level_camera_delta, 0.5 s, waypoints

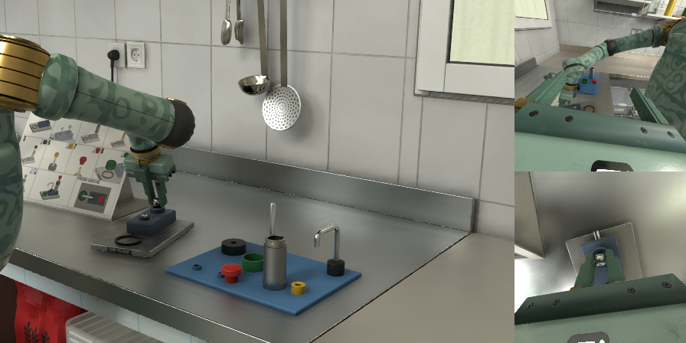R -236 466 1600, 13 94 31, 92 0 -39, 20. L -494 196 1589, 80 7 -60, -61 12 -79, 110. Base. Camera 546, 0 24 97, 100 -1 0

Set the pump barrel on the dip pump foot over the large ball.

R500497498501499500542 L500500500 B500500500
